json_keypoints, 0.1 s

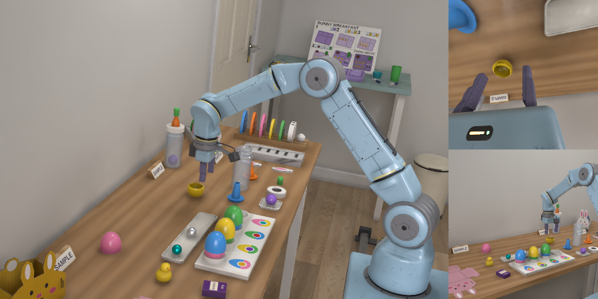R 621 -105 95, -1 0 -100, 2 100 0, 65. Base. Camera 210 1391 750, 22 -91 -34, -96 -27 10
{"arm": {"points": [621.3, -104.8, 214.5, 619.5, -147.3, 94.6, 621.5, -62.7, 94.4]}, "base": [0.0, 0.0, 0.000]}

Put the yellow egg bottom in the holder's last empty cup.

{"arm": {"points": [650.4, -131.4, 207.5, 649.0, -174.0, 87.6, 651.2, -89.4, 87.4]}, "base": [0.0, -0.2, 0.000]}
